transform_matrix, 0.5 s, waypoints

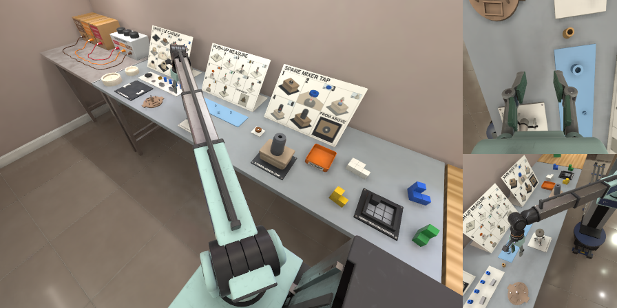R 873 -545 126, 29 -3 -96, -9 -100 1, 44. Camera 2 108 742, 39 -53 -75, -80 -60 0
matrix: 0.954 -0.088 0.287 0.873 -0.082 -0.996 -0.033 -0.545 0.288 0.008 -0.958 0.126; gripper: 0.044

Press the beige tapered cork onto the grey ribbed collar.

matrix: 0.876 -0.134 0.463 0.940 -0.119 -0.991 -0.061 -0.624 0.467 -0.002 -0.884 0.053
